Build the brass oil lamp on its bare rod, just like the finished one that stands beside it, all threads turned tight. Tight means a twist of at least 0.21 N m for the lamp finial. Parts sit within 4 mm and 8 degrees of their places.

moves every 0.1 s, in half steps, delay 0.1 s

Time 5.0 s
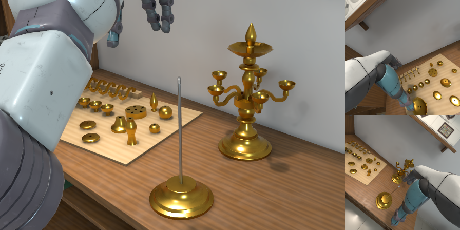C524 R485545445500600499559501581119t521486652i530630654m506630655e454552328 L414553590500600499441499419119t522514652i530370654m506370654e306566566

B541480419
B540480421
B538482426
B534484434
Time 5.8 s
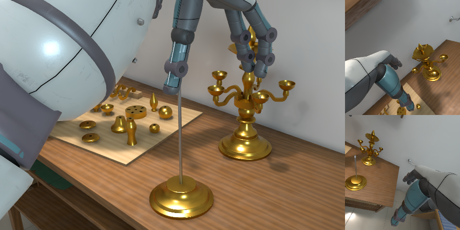C524 R515546383499600499585501553119t521486652i530630654m506630655e442552287 L503554544499600500415499447119t522514652i530370654m506370654e394565563

hold
hold
hold
hold
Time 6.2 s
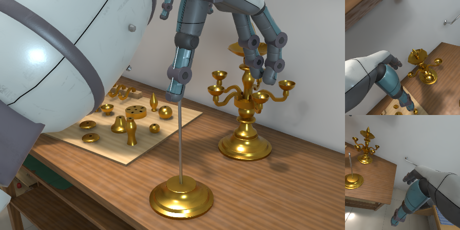C524 R515546379499600499586501550119t521486652i530630654m506630655e440552285 L508553540499600500414499450119t522514652i530370654m506370654e399565562

hold
hold
hold
hold
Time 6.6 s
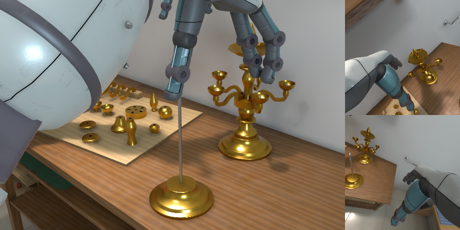C524 R515546379499600499586501550119t521486652i530630654m506630655e440551285 L508553540499600500414499450119t522514652i530370654m506370654e399566562

hold
E505502
E525511
E557525
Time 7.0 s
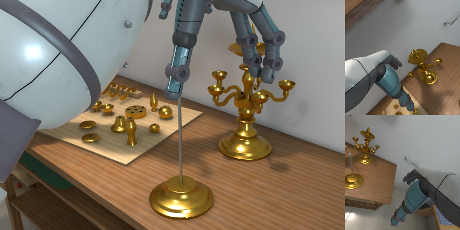C524 R515545379499600499586501550119t521486652i530630654m506630655e440551285 L508553540499600500414499450119t522514652i530370654m506370654e399566562

E593540
E620552
E633557
E628555
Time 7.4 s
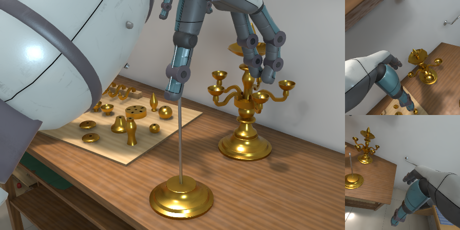C524 R515545379499600499586501550119t521486652i530630654m506630655e440551285 L508553540499600500414499450119t522514652i530370654m506370654e399566562

E607546
E571531
hold
hold
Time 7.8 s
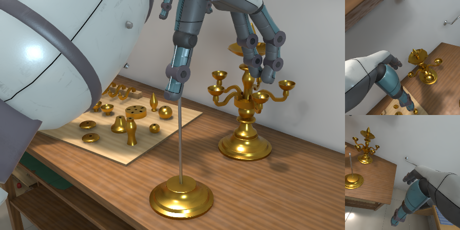C524 R515545379499600499586501550119t521486652i530630654m506630655e440551285 L508553540499600500414499450119t522514652i530370654m506370654e399566562

hold
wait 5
Li502500500m501500500
Li503500500m502500500
Li503500500m503500500
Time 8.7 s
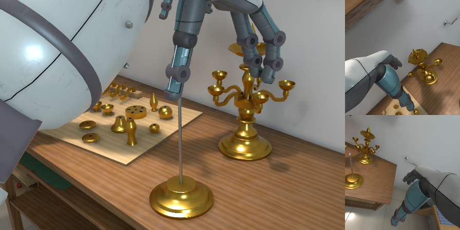C524 R515545379499600499586501550119t521486652i530630654m506630655e440551285 L508553540499600500414499450119t522514652i530370654m506370654e399566562

hold
hold
hold
hold
R501512501504498499500 L494508500500502500500t500499500i500504501m500501500
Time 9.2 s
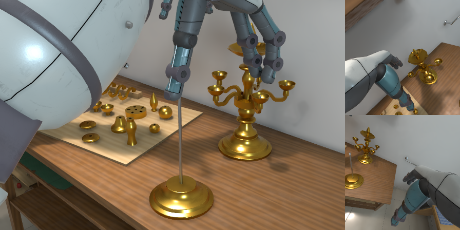C524 R515545379499600499586501550119t521486652i530630654m506630655e440551285 L508553540499600500414499450119t522514652i533371654m509370654e399566562

R504528504509494497500 L487520501500506500500t500496501i500507501m500505500
R511558509517490498500e518632530 L473548504500512500500t500493501i501510501m500508500
R517576512523486495500e502650534 L459570506500518500500t500491501i501510500m500510500
R517594515527482494500 L445590509500520500500t500489501i500510500m500511500
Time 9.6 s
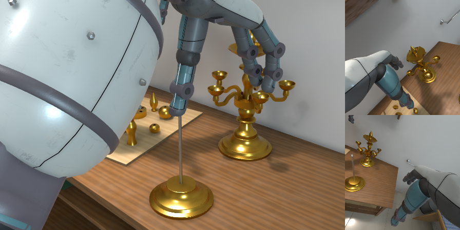C524 R517553380501600508584495554119t521486652i530630654m506630655e443567288 L504559540500600500411500455110t522508653i534380655m509376654e396569564

R515596516528482492500 L440588507499522499500t500489500i500510500m500511500
R517606517531480492500 L436596506499524499500t499489500i500511500m500511500
R522614517534478492500 L432606507499528499500t500489500i500511500m500511500e402574533
R522618517534478492500 L429616510500530500500t500489500i500511500m500511500e392572532
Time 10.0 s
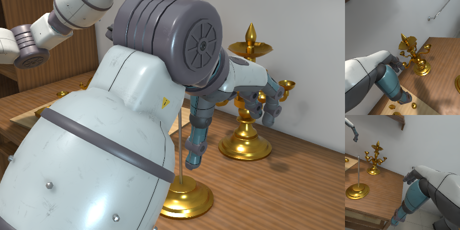C524 R520572385504596529575478562119t521486652i530630654m506630655e439602298 L492578541501600501405501470083t521495653i534393655m509390654e382585571

R519606517531482492500 L428616511499530501500t500490500i500510500m500511500e388568527
R514584514526486495500 L428618508499528501500t500490500i500505500m500510500e388564522
R510556510516490496500 L428616508499528499500t500492500i500504500m500505500
R506530506509494497500 L426618507499530499500t500498500m500504500
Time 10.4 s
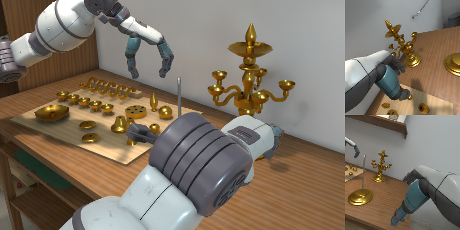C524 R524592389503587549566461565119t521486652i530630654m506630655e428627311 L478601543502600501401502490059t521483653i534403655m509403654e359599576

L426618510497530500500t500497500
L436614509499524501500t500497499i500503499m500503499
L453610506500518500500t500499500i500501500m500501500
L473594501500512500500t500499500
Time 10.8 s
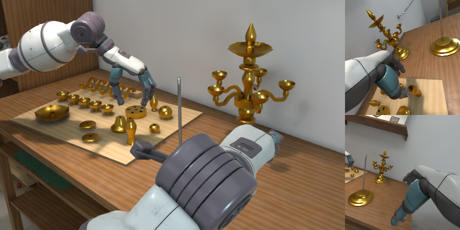C524 R524594389503586551564459565119t521486652i530630654m506630655e426631314 L464624544502600500400502508052t522478653i534406654m509406654e337608578

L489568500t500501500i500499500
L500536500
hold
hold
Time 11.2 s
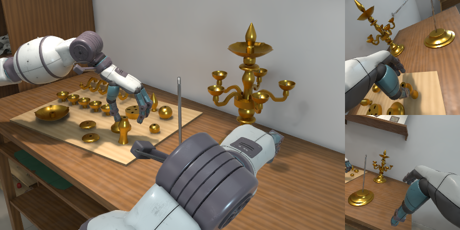C524 R524594389503586551564459565119t521486652i530630654m506630655e426631314 L462636544502600500401502512054t522480653i534406654m509406654e329612576

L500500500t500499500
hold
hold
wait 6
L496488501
